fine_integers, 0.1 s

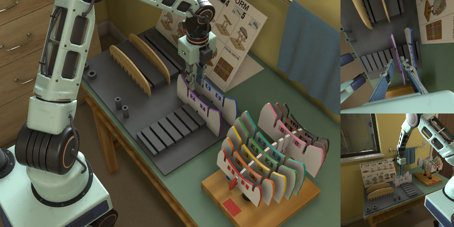R 534 105 163, 0 0 -100, 100 -1 0, 22. Base. Camera -65 -584 1195, 36 49 -80, 80 -60 -1
53429,10456,16302,22352,22041,-12,2195,0,0,0

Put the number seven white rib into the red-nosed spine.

53429,10456,15902,22355,22035,8,2197,0,-1,0
